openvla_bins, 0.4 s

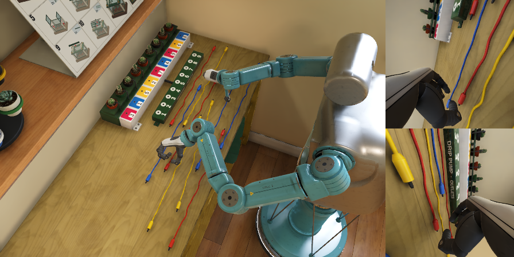R 111 -241 1645, 28 -12 95, -92 -32 23, 11, tips 17 28 107, 18 66 108, 6 43 74. L -100 134 1378, -23 89 39, 91 35 -25, 11, tips 18 -28 106, 18 -65 107, 6 -44 75. Base. Camera 2035, 0 -58 -81

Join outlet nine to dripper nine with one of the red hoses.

131 130 134 134 143 163 30 128 128 128 128 128 128 128 128 128 128 133 132 130 102 93 31 128 128 128 128 128 128 128 128 128 128 128 128
